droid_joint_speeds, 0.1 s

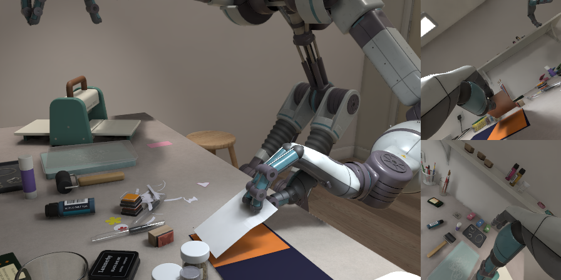R joints 128 23 -84 89 -117 84 -114, 850 43 1110, 0 0 -100, 100 0 0, 119, tips 21 -14 152, 30 130 154, 6 130 155. L joints 23 45 11 87 -19 24 64, 743 586 821, 87 -16 -47, -46 12 -88, 0, tips 22 -51 153, 30 -67 154, 6 -66 154. Torso joints 395. Camera 1155 1010 1107, -57 -77 -29, -80 60 0

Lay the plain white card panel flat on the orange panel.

[0.00, 0.00, 0.00, 0.01, 0.00, 0.00, 0.00, 0.00, 0.000, 0.000, 0.000, 0.000, 0.000, 0.000, 0.000, 0.000, 0.000, 0.00, -0.04, 0.00, -0.02, -0.01, 0.03, -0.03, 1.00, 0.000, 0.000, 0.000, 0.000, 0.000, 0.000, 0.000, 0.000, 0.000, 0.000]
